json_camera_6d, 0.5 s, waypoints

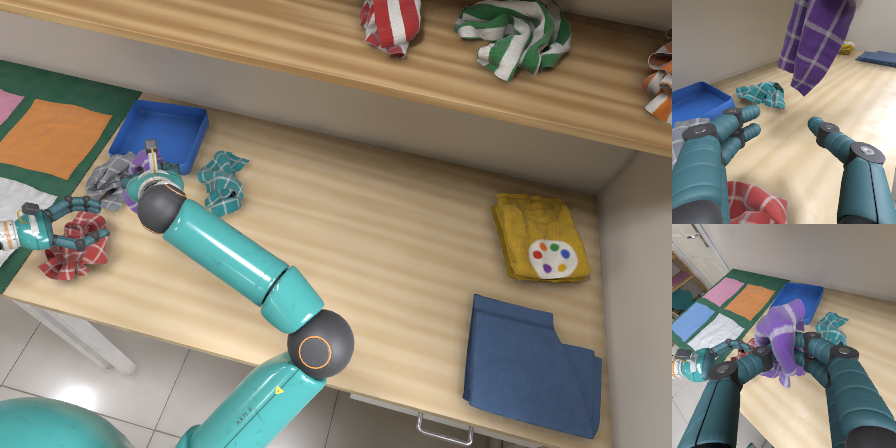R -350 -94 884, -42 -31 85, 91 -18 38, 1, tips 0 -8 143, 12 9 145, -12 10 145. L -523 -8 1025, 81 -19 55, 45 80 -40, 53, tips 0 36 146, 12 -34 147, -12 -34 147. Base. Camera 1842, 6 -53 -84
{"right": {"position": [-0.350, -0.094, 0.884], "rotation": [-0.034, -0.934, -0.356, 0.907, -0.178, 0.380], "gripper": 0.001, "thumb": [0.000, -0.008, 0.143], "index": [0.012, 0.009, 0.145], "middle": [-0.012, 0.010, 0.145]}, "left": {"position": [-0.523, -0.008, 1.025], "rotation": [0.361, -0.571, -0.737, 0.454, 0.798, -0.396], "gripper": 0.053, "thumb": [0.000, 0.036, 0.146], "index": [0.012, -0.034, 0.147], "middle": [-0.012, -0.034, 0.147]}, "base": [0.000, 0.000, 0.000]}

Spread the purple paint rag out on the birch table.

{"right": {"position": [-0.357, -0.121, 0.902], "rotation": [0.147, -0.926, -0.349, 0.970, 0.066, 0.235], "gripper": 0.000, "thumb": [0.000, 0.014, 0.129], "index": [0.012, -0.009, 0.136], "middle": [-0.012, -0.009, 0.136]}, "left": {"position": [-0.501, -0.020, 1.036], "rotation": [0.256, -0.601, -0.757, 0.628, 0.699, -0.342], "gripper": 0.050, "thumb": [0.000, 0.034, 0.146], "index": [0.012, -0.033, 0.147], "middle": [-0.012, -0.033, 0.147]}, "base": [0.000, 0.000, 0.000]}
